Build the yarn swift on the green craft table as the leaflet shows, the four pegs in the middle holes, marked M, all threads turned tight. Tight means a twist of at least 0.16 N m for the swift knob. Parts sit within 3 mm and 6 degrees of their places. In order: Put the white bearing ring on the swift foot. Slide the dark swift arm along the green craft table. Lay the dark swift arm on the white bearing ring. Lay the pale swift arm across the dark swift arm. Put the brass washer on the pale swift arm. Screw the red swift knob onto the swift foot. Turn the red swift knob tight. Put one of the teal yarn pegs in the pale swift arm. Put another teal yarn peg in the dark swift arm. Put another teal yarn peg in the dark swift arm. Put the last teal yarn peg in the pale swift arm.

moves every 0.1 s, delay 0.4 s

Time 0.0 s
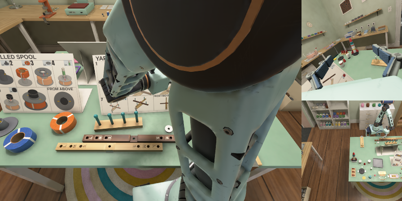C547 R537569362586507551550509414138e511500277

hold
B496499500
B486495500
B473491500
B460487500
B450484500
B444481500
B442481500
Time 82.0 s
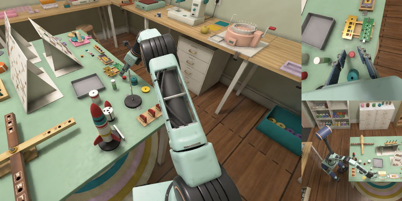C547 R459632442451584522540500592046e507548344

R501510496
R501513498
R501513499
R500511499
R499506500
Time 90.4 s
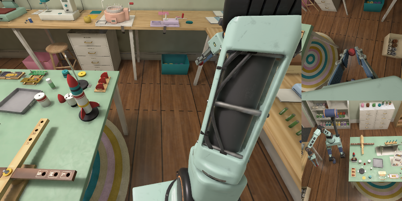C547 R567592408479584549592500540027e536506304

B428522440
B427522439
B426522439
B428521439
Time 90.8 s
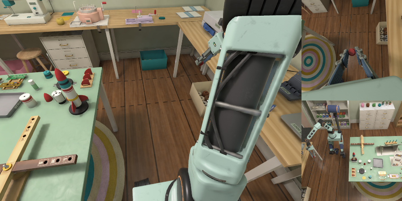C547 R567592408479584550592500540027e536506304

B428521440
B430521441
B431521442
B432520443
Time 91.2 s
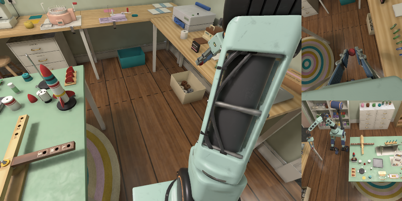C547 R567592408479584550592500540027e536506304

B433520445
B436519447
B438518448
B441517450
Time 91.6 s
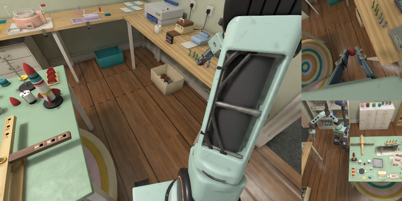C547 R567592408479584550592500540027e536506304

B443516453
B447515456
B451514459
B453513460
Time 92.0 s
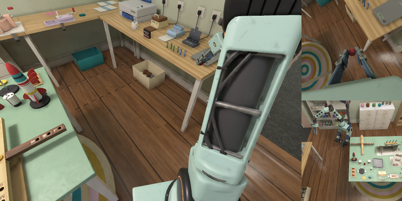C547 R567592408479584550592500540027e536506304

B457511464
B460511467
B463510470
B468508474
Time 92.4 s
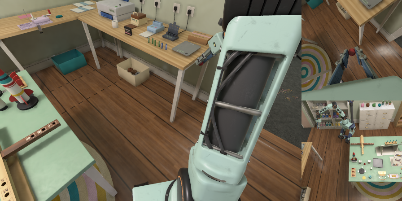C547 R567592408479584549592500540027e536506304

B472507477
B477506481
B481505484
B486504488
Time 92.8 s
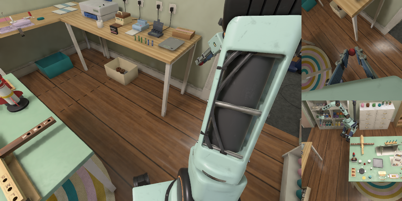C547 R567592408479584550592500540027e536506304

B490502492
B495501496
B498501500
B500504506
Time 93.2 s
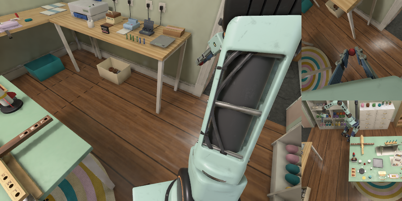C547 R567592408479584550592500540027e536506304

B500507513
R499500500 B500511519
B499514525
B499518532
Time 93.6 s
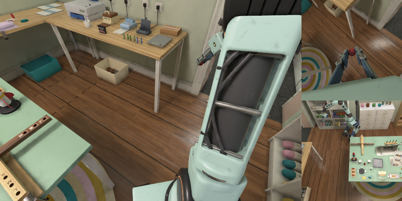C547 R567592408479584549592500540027e536506304

B498521538
B498524543
B498527549
B498529552
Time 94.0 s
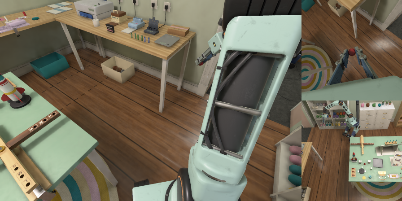C547 R567592408479584549592500540027e536506304

B498532557
B497534561
B497536564
B497536566
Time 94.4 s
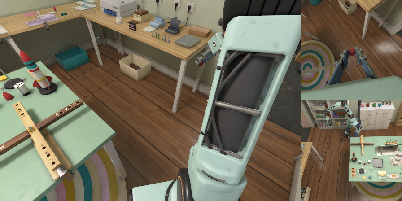C547 R567592408479584549592500540027e536506304

B497538570
B496539570
B496539569
B497539570
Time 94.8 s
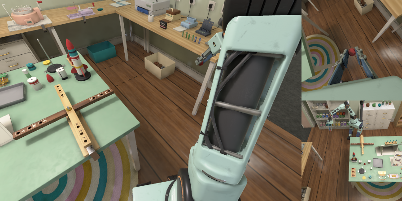C547 R567592408479584549592499540027e536506304

B497539570
B497538569
B497536565
B497534562
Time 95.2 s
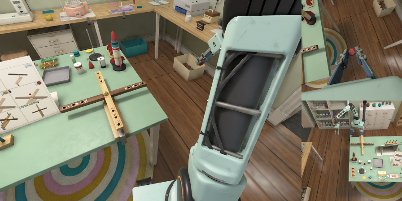C547 R567592408479584549592499540027e536506304

B497533560
B497531556
B498529553
B498526548
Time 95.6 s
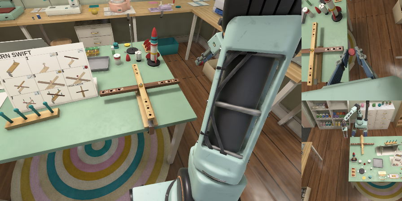C547 R567592408479584549592499540027e536506304

B499524542
B499521536
B499517530
B499513525
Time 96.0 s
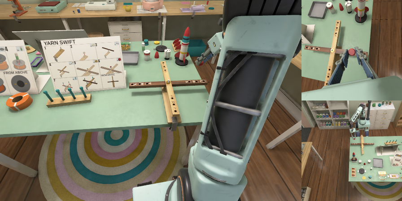C547 R567592408479584549592499540027e536506304

B500509518
B500506510
B500503504
hold
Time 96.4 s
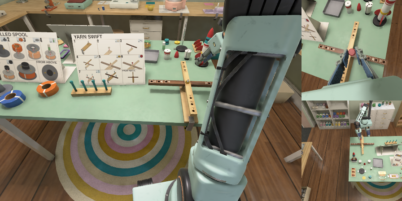C547 R567592408479584549592499540027e536506304

hold
hold
hold
R500508500
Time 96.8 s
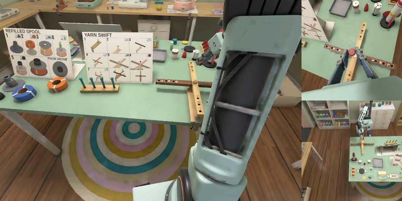C547 R567592408479584549592499540027e536506304

R501517500
R502531501
R502540500
R502542500
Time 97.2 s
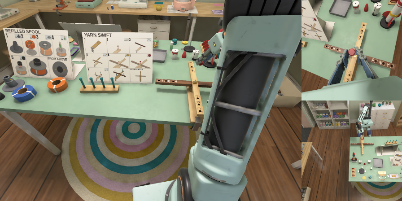C547 R567592408479584549592500540027e536506304

R501534500
R500521500500500501500
R500510500
R500503499500500500500
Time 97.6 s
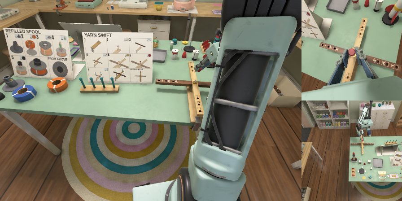C547 R568604408479584549592500540027e538508309

hold
R500500500
hold
hold
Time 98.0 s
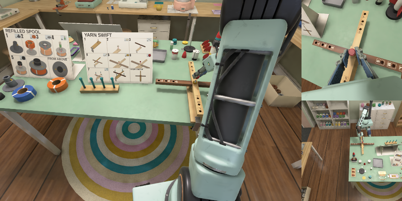C547 R568614408478584549592500540027e540511313

hold
R499501500
R499502500
R499503500
R499504500
R500505500
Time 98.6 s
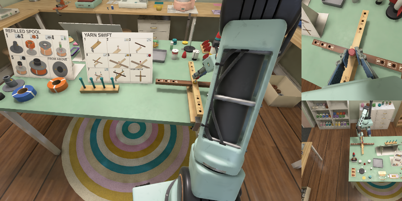C547 R568615408478584549592500540027e540511313

R500506500
R500506500
R500505500
R500507500
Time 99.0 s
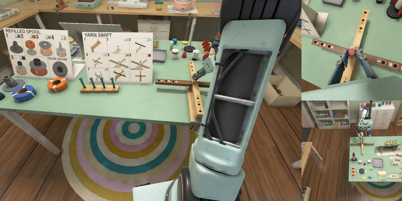C547 R568616408478584549592500540027e540511313

R500509500
R500496501
hold
hold
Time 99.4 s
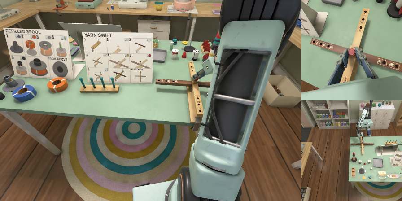C547 R568618408478584550592500540027e540512314

hold
hold
R500500500
R501501499
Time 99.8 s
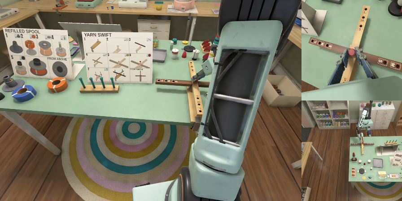C547 R568619408479585548592500540027e540512314

hold
R500500498
R499499496
R499499495
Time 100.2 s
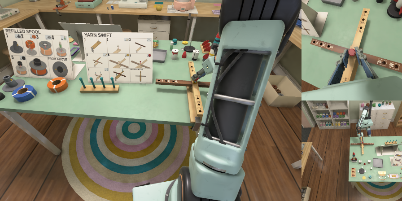C547 R568617408478584549592500540027e540512314

R499501495
R500503498
R500505500
R500507500
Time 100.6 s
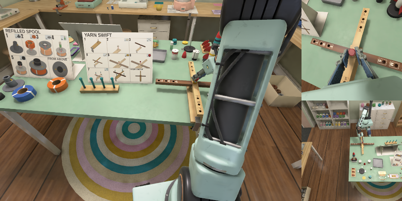C547 R568617407478584550592500540027e540511313

R500500500
hold
hold
hold
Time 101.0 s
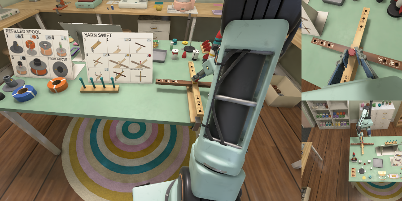C547 R567617407478584550592500540027e540511313

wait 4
R500499500
R500499502
R500499505
R500500506
R500501504
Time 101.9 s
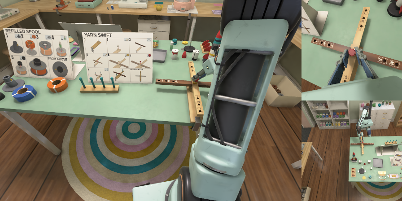C547 R567617406478584549592500540027e540511312

R500503501
R500505500
R500507500
R500508500
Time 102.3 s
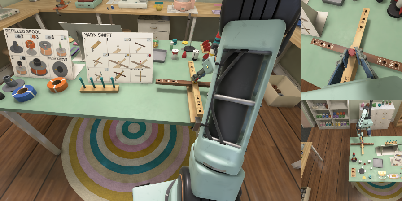C547 R567617408478584549592500540027e540511313

R500506501
R499505501
R499507501
R500501501
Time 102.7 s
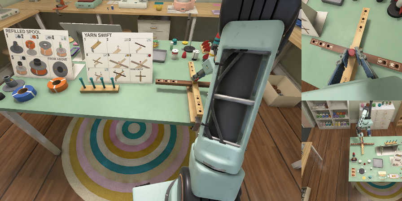C547 R568619408478584549592500540027e540512314

hold
hold
hold
hold
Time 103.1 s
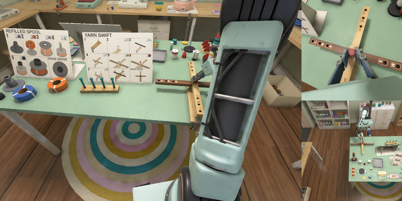C547 R568620409478584550592500540027e541512315

hold
R499501501500500500513
hold
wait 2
R500499500498497498500
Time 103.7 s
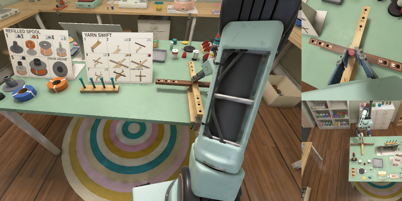C547 R568620408478584549592500540027e541512315

R499500501492490493500
R499501501487485489500
R498502502485483487500
R500502501485483487500
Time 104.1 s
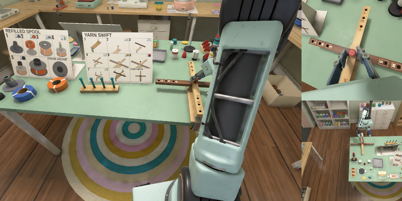C547 R567620408478584549591500541040e540512315

R500501501485483487500
R500501501485483488500
R499501501485484488500
R499501501488476489500
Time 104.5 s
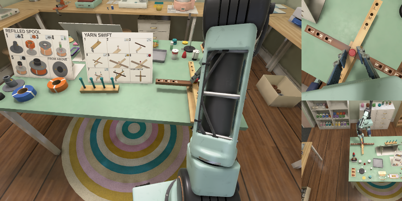C547 R567620409484595528580496560040e536516321

R499501501495461494500
R501500500499449499500
R501499500501446500500
R499500501501444500500
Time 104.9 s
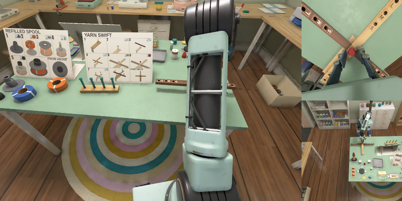C547 R567620409498600503561499579040e531525331

R499500500500444500500
R501500500500445500500
R500500500500445501500
R500500500500445501500
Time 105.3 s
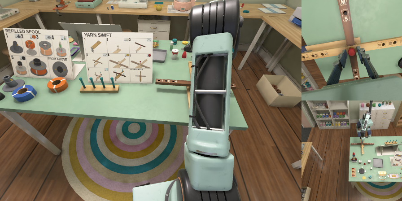C547 R567620409500600500490500599040e534526332

R500500500500445500500
R500499500501445500500
R500500500501445500500
R500500500500445500500
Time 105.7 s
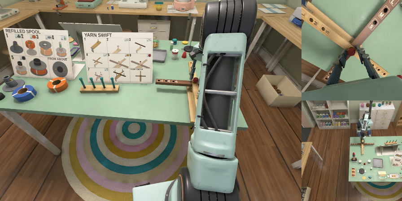C547 R567620409500600500419500559040e539525330

R499500500500445500500
R500500500500445500500
R501500500500444500500
R500500500500443500500
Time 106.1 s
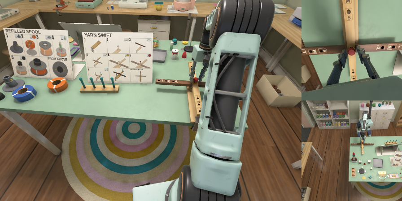C547 R567620409500600501402501480040e545524329

R500500500500445501500
R500500500500445500500
R500500500501444500500
R499500500501444500500
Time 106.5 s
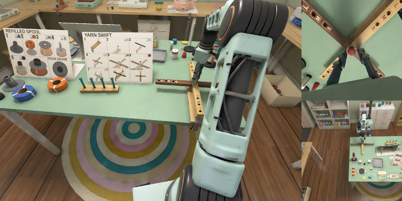C547 R567620409500600500449500414040e550524327

R501500500500444500500
R500500500500455500500
R500499500500476500500
hold
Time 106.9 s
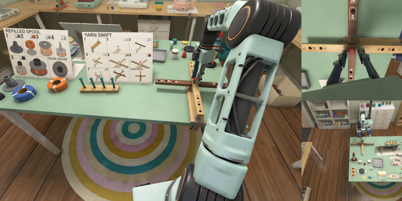C547 R567620409500600500529500404040e555525326

hold
R500501500500525501479
R500501500500550501500
R500500500499559500500
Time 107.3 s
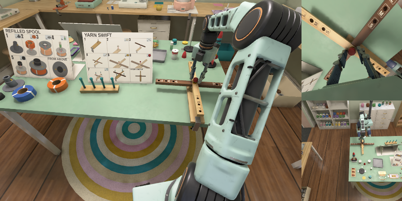C547 R567620409501600500573500431040e559526326

R500500500499559500500
R499500500499559500500
R499500500499560500500
R499500500499561500500
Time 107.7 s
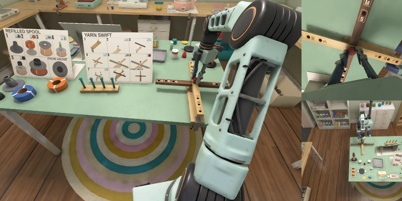C547 R567620409500600500533500406027e557526326

R499500500499560500500
R499500500499560500490
R499500500499561500500
R499500500499559501500
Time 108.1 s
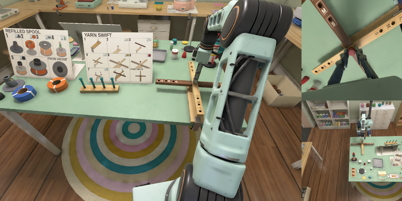C547 R567620409499600500448500415027e551525327

R499500500499559501500
R499500500499561500500
R499500500499559500500
R499501500499559500500
